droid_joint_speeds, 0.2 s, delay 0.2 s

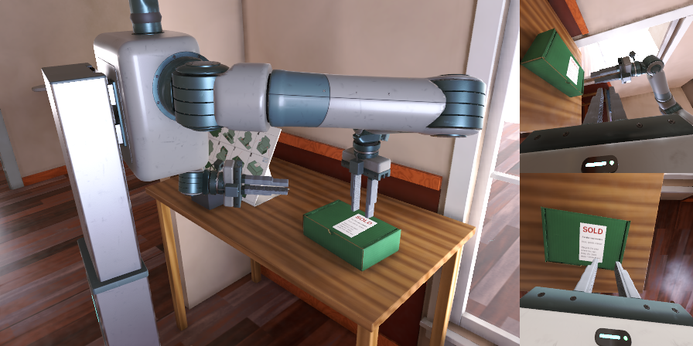R joints 87 39 -110 113 79 -71 71, 530 -187 160, 0 0 -100, 10 -100 0, 40. L joints 26 26 -106 137 117 78 -21, 350 -65 232, 83 -56 -8, 1 -12 99, 15. Torso joints 828. Base. Camera -199 -924 729, 44 80 -41, 86 -50 -4

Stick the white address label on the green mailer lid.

[0.21, 0.23, -0.03, -0.03, 0.20, -0.05, -0.32, 0.69, 0.00, 0.00, 0.00, 0.01, 0.01, 0.00, -0.01, 0.88, -0.003, 0.000, 0.000, 0.00]
